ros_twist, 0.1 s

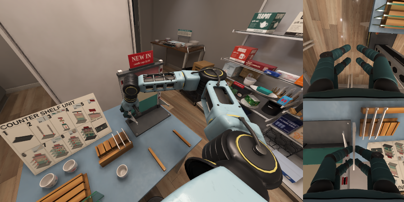R 499 -212 963, 28 3 -96, 6 100 5, 0, tips 19 -6 130, 19 7 131, -19 7 131, -19 -6 130. L 204 500 983, 0 0 -100, 0 -100 0, 12, tips 19 15 131, 19 -14 131, -19 -14 131, -19 14 131. Base. Head -40 40. Camera 117 -54 1386, 59 -49 -64, -64 -77 0

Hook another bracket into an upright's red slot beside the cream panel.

right_twist: {linear: {x: -0.007, y: -0.227, z: 0.037}, angular: {x: 0.02, y: -0.01, z: 0.02}}
right_gripper: {position: 0.000}
right_thumb: {thumb_x: 0.000, thumb_y: 0.000, thumb_z: 0.000}
right_index: {index_x: 0.000, index_y: 0.000, index_z: 0.000}
right_middle: {middle_x: 0.000, middle_y: 0.000, middle_z: 0.000}
right_ring: {ring_x: 0.000, ring_y: 0.000, ring_z: 0.000}
left_twist: {linear: {x: 0.000, y: 0.000, z: 0.000}, angular: {x: 0.00, y: 0.00, z: 0.00}}
left_gripper: {position: 0.013}
left_thumb: {thumb_x: 0.000, thumb_y: 0.000, thumb_z: 0.000}
left_index: {index_x: 0.000, index_y: 0.000, index_z: 0.000}
left_middle: {middle_x: 0.000, middle_y: 0.000, middle_z: 0.000}
left_ring: {ring_x: 0.000, ring_y: 0.000, ring_z: 0.000}
cmd_vel: {linear: {x: 0.000, y: 0.000}, angular: {z: 0.00}}
head: {pan: 0.00, tilt: 0.00}
